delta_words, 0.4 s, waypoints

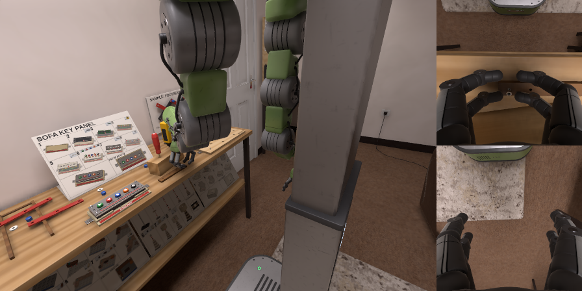R 371 720 854, 1 100 0, -77 0 63, 126, tips 18 -74 147, 18 74 147, -18 74 147, -18 -74 147. L -212 489 837, 4 100 -2, -63 0 -78, 18, tips 18 17 131, 18 -17 130, -18 -17 131, -18 17 130. Base. Camera 1330, -4 43 90, 100 9 0

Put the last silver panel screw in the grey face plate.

R right 0 tipaway 0i500500500m500500500r500500500 L down 2 tipaway 0 close 3t500497500i500503500m500503500r500497500 B500500500
